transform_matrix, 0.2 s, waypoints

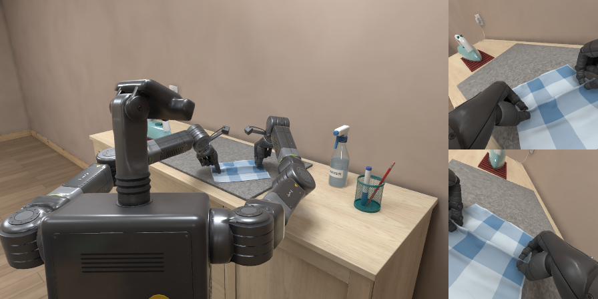R 742 -307 30, -4 12 -99, 98 19 -2, 0, tips 16 41 123, 17 55 124, 6 45 63, -10 43 56, -22 42 51. L 708 -145 29, 6 -36 -93, -98 -19 1, 0, tips 15 -40 126, 16 -54 126, 6 -44 68, -10 -40 60, -21 -40 54. Camera -501 -185 566, 94 1 -35, 1 -100 -2
right matrix: -0.190 0.981 -0.041 0.742 0.974 0.194 0.121 -0.307 0.126 -0.017 -0.992 0.030; gripper: 0.000; thumb: 0.016 0.041 0.123; index: 0.017 0.055 0.124; middle: 0.006 0.045 0.063; ring: -0.010 0.043 0.056; little: -0.022 0.042 0.051
left matrix: 0.180 -0.982 0.064 0.708 -0.912 -0.191 -0.363 -0.145 0.368 0.007 -0.930 0.029; gripper: 0.000; thumb: 0.015 -0.040 0.126; index: 0.016 -0.054 0.126; middle: 0.006 -0.044 0.068; ring: -0.010 -0.040 0.060; little: -0.021 -0.040 0.054

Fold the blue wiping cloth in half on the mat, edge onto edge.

right matrix: -0.190 0.981 -0.041 0.742 0.974 0.194 0.121 -0.306 0.126 -0.017 -0.992 0.030; thumb: 0.016 0.047 0.121; index: 0.018 0.049 0.122
left matrix: 0.180 -0.982 0.064 0.708 -0.912 -0.191 -0.363 -0.144 0.369 0.007 -0.930 0.029; thumb: 0.017 -0.057 0.120; index: 0.018 -0.039 0.121; middle: 0.006 -0.044 0.066; ring: -0.010 -0.041 0.058; little: -0.021 -0.040 0.053
